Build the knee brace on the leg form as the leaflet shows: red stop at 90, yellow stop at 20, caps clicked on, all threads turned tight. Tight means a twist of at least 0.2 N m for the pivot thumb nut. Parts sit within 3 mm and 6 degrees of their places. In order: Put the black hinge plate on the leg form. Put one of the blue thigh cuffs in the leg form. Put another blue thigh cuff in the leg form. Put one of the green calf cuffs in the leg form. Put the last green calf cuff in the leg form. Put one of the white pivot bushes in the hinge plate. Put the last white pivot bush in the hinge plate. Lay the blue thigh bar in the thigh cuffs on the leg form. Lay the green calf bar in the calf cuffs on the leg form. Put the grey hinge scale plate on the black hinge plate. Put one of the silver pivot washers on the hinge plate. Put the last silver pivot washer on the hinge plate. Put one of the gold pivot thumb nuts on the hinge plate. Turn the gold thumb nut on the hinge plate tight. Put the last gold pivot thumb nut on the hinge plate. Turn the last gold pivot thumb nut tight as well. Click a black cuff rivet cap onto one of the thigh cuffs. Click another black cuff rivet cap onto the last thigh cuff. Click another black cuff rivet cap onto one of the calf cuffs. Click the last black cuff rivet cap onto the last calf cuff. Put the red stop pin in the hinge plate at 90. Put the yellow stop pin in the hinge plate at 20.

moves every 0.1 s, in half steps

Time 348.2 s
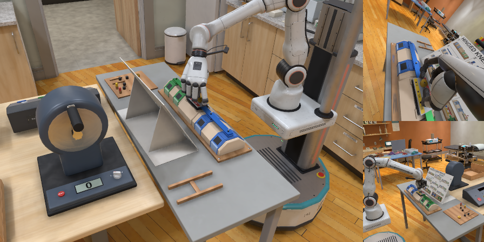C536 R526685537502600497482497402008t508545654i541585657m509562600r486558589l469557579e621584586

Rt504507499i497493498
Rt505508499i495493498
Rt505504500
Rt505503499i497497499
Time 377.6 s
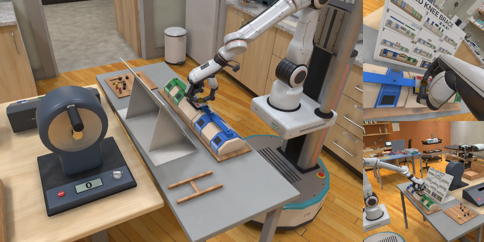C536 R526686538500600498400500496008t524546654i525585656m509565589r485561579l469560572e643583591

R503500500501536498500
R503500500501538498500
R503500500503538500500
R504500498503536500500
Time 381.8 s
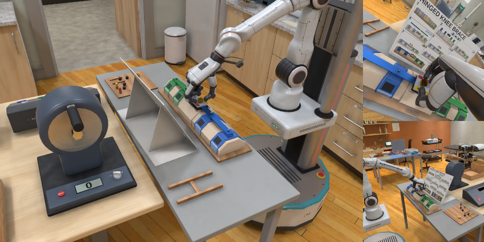C536 R526686538501600500409501458017t524539655i524594656m509562605r486557593l470555584e644583590

R499498502500464500500
R500500500500464500500
R498500499498464499500
R500500500498464499500
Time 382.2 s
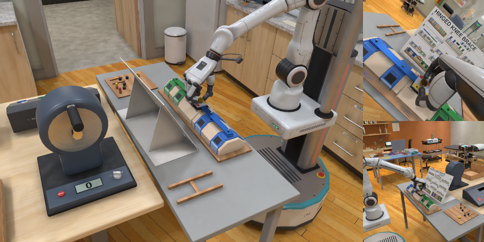C536 R526686537501600500424501435017t524539655i524594656m509562605r486557593l470555584e640583589

R500500500498464499500
R500498500498464499500
R498498499498464499500
R500500500498464499500
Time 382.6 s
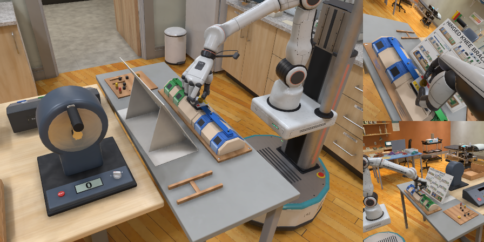C536 R526685537500600500445500416017t524539655i524594656m509562605r486557593l470555584e634583587

R500500500498464499500
R501500498500464497500
R500500500500464497500
R500500500500464497500
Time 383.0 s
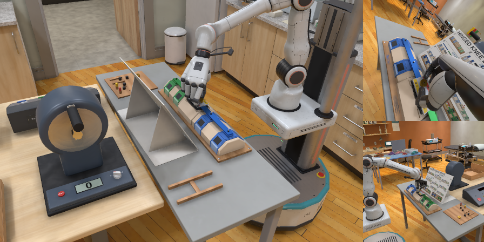C536 R526685537500600500470500404017t524539655i524593656m509562605r486557593l470555584e626583586

R500500500501468498500
R500500500500482500500
R502500501
hold
Rt500504500i500496500
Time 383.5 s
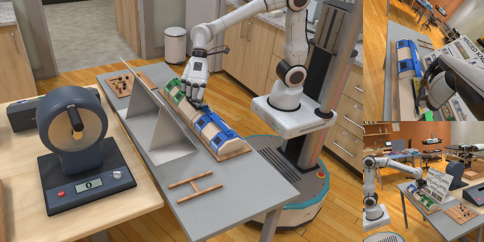C536 R526686537500600500482500402017t524539655i524593656m509562605r486557593l470555584e621584585

Rt500505500
Ri500495500
Rt500499500i500495500
Rt500497500i501495500
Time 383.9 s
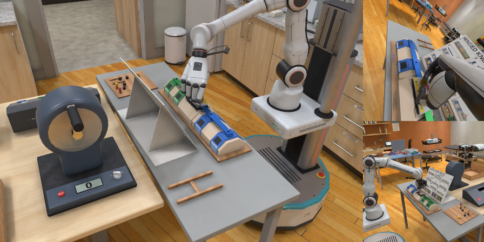C536 R526686537501600500481500402011t524542655i525588657m509562605r486557593l470555584e621584585

Rt500499500i500499500
Rt501505498i501495497m500500498r500500498l500500498
Rt501510497i501492496m500499495r500500496l501500496
Rt501509497r500500496l501501496
Rt501510497i502491496m500500495r500500496l501501496
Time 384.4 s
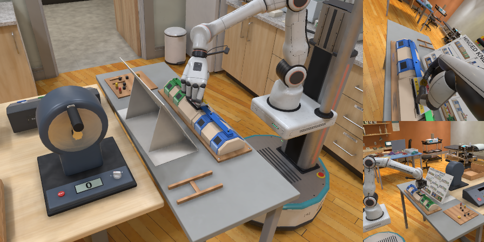C536 R526686537501600500481500402008t524544654i525586656m509561602r486557590l470556581e621584585

Ri502490496m500500495r500500496l501501497
Rm500500496r500501496l501501497
Rt501510496i501489496m500500496r500501496l500501497
Rt501511496m500500496r500501496l500501497
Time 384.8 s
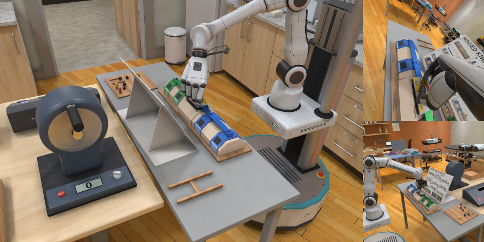C536 R526686537501600500481500402007t524544654i525585656m509561595r486558585l470557576e621584585

Ri502489495m500500496r499501496l500501497
R502500501500504500500m500501496r499501497l500501497
R502500501500518500500t502512495r499502498
R502500501500530500500i502488494m500502498r500502498l500501499
